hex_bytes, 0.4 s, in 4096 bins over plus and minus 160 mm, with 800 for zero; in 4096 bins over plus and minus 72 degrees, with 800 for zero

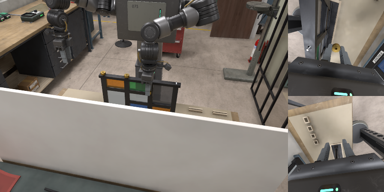R -399 538 1002, 0 100 0, 15 0 99, 41. L 29 607 813, 0 100 -1, -21 -1 -98, 25. Base. Camera 1722, 1 62 79, 100 -1 0

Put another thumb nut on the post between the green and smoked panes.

800800800800800800A0A7FA5995B5800800800FFB800800800
